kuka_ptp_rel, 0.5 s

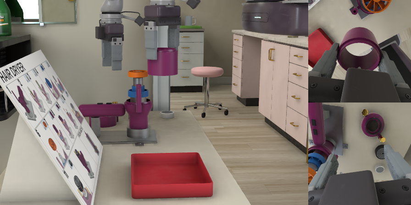R joints -6 50 18 74 0 37 -12, 539 -138 200, 1 0 -100, 31 -95 0, 94. L joints -20 19 37 97 1 27 -24, 400 64 250, 0 -1 -100, -69 -73 0, 79. Torso joints 823. Base. Camera 499 1253 361, -6 -98 -20, -100 7 0

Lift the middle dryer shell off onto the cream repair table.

R: PTP_REL {A1 -12.45, A2 -9.99, A3 3.20, A4 9.82, A5 -0.08, A6 -3.32, A7 -3.54}
L: PTP_REL {A1 7.28, A2 5.98, A3 11.04, A4 2.92, A5 -1.08, A6 -20.25, A7 -4.88}
L: GRIP(68.9)
